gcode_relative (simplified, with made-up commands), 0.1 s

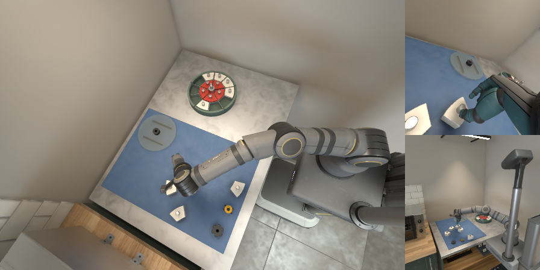R 610 274 80, 13 12 -98, 65 -76 0, 17, tips 13 19 105, 13 59 106, 6 37 63. Base. Camera 374 345 855, 24 -28 -93, -90 -43 -10

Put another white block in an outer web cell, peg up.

G91 G1 X-0.3 Y0.2 Z-4.4
